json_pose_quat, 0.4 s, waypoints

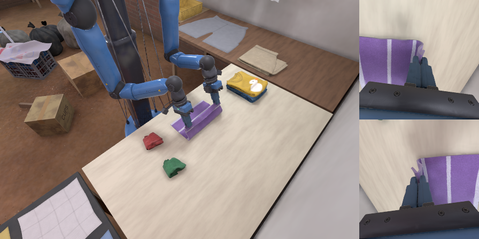R 464 -42 842, 42 0 -91, -91 0 -42, 6. L 463 182 842, 42 0 -91, 91 -1 42, 5. Base. Camera 834 -441 1566, -46 42 -78, 69 72 -2
{"right": {"position": [0.464, -0.042, 0.842], "rotation": [0.152, -0.690, 0.691, -0.154], "gripper": 0.006}, "left": {"position": [0.463, 0.182, 0.842], "rotation": [0.153, 0.693, 0.688, 0.154], "gripper": 0.005}, "base": [0.000, 0.000, 0.000]}

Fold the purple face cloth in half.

{"right": {"position": [0.414, -0.042, 0.825], "rotation": [0.209, -0.677, 0.674, -0.208], "gripper": 0.007}, "left": {"position": [0.414, 0.183, 0.825], "rotation": [0.208, 0.678, 0.674, 0.207], "gripper": 0.006}}
